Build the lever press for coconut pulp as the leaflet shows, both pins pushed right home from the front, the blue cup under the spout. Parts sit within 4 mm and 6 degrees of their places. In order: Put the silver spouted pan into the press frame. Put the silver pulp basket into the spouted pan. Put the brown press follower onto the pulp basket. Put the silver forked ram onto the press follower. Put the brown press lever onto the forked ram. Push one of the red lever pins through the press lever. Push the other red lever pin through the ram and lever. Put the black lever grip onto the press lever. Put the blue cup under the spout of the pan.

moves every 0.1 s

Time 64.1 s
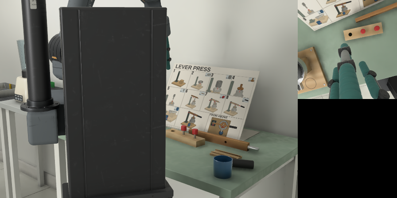C512 R512551606514594532595497468050e459458548

R529525496500498501500
R534529496501497501500
R535531495501496501500
R536532494501496501500
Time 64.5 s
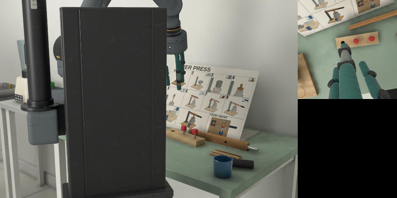C512 R526564605510594533596500473050e474463554

R536532494501496501500
R535532495501496501500
R535533495501496501500
R535533496501496500500
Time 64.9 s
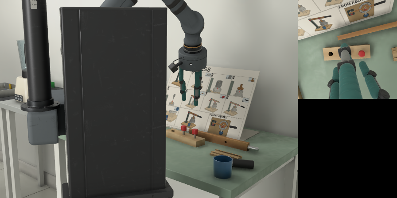C512 R542578603505594534598502479050e492473558

R534534496502496500500
R533534496502496500500
R531534496501497500500
R527533497501498500500
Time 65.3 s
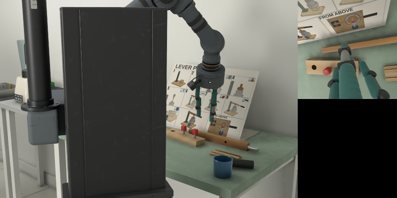C512 R556593601502593536599504484050e510486561

R520528498501499500500
R512521498
R505511499
hold
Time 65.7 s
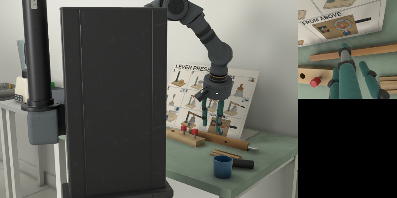C512 R560601601501593536599504485050e517494561

hold
hold
R501510501
R502520501
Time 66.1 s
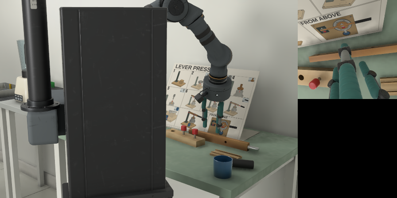C512 R561604601502593536599504485050e517495561

R501521501
R500518501
R500516500
R500515500
